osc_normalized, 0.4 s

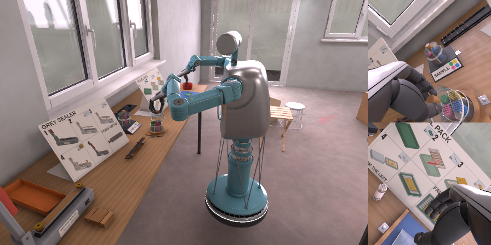R 511 -322 163, 0 0 -100, 100 8 0, 40, tips 15 19 124, 21 74 125, 5 74 125. L 526 195 152, 0 0 -100, -97 -26 0, 14, tips 16 -32 124, 21 -61 125, 3 -61 125. Base. Camera 8 1497 741, 23 -87 -43, -97 -26 -1

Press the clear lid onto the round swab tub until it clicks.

[0.000, 0.000, 0.000, 0.000, 0.000, 0.000, 0.17, 0.000, 0.000, 0.000, 0.000, 0.000, 0.000, 0.000, 0.000, 0.000, 0.087, -0.027, -0.090, 0.013, 0.032, 0.001, 1.00, 0.000, 0.000, 0.000, 0.000, 0.000, 0.000, 0.000, 0.000, 0.000, 0.000, 0.000, 0.000]
